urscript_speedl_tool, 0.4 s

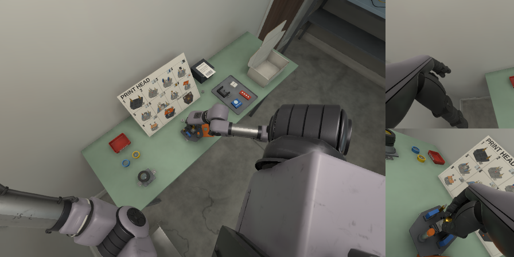R 3 817 337, -5 100 0, -96 -5 27, 10, tips 15 34 125, 21 58 126, 5 59 125, -12 43 55, -28 40 51. L -465 415 -7, 0 100 0, 92 0 -40, 96, tips 15 12 123, 26 -105 124, 5 -106 125, -16 -106 122, -40 -102 103. Base. Head -66 68. Camera 1764, 0 93 38, 100 0 0

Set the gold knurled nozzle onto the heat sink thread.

speedl(in_tool([-0.001, 0.005, 0.000, -0.01, -0.10, 1.99]), a=5) # right
rq_move(254) # right
set_thumb([0.000, 0.000, 0.000]) # right
set_index([0.000, 0.000, 0.000]) # right
set_middle([0.000, 0.000, 0.000]) # right
set_ring([0.000, 0.000, 0.000]) # right
set_little([0.000, 0.000, 0.000]) # right
speedl(in_tool([0.000, 0.000, 0.000, 0.00, 0.00, 0.00]), a=5) # left
rq_move(0) # left
set_thumb([0.000, 0.000, 0.000]) # left
set_index([0.000, 0.000, 0.000]) # left
set_middle([0.000, 0.000, 0.000]) # left
set_ring([0.000, 0.000, 0.000]) # left
set_little([0.000, 0.000, 0.000]) # left
set_base([0.000, 0.000, 0.000])
set_head([0.00, 0.00])
